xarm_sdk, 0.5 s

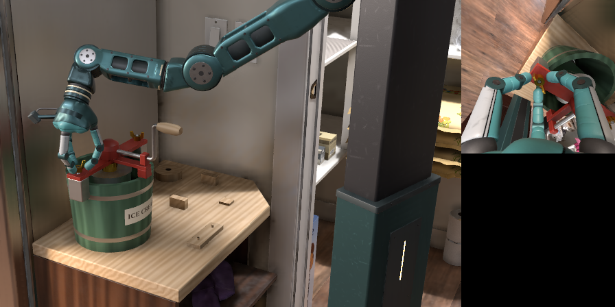R 451 432 246, 0 0 -100, 41 -91 0, 29, tips 0 -22 152, 22 13 152, -19 11 152. Base. Camera -929 1230 941, 67 -63 -39, -67 -74 2
arm.set_servo_cartesian([451.2, 432.1, 246.4, 179.8, 0.0, 24.0])
arm.set_gripper_position(169)
arm.move_thumb(0.0, -22.0, 152.4)
arm.move_index(22.0, 12.7, 151.7)
arm.move_middle(-18.8, 10.8, 152.0)
base.move(0.0, 0.0, 0.0)

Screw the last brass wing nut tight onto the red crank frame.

arm.set_servo_cartesian([452.4, 429.7, 249.3, 179.8, 0.0, 23.9])
arm.set_gripper_position(264)
arm.move_thumb(0.0, -30.9, 152.3)
arm.move_index(27.9, 16.0, 152.2)
arm.move_middle(-27.1, 15.3, 152.1)
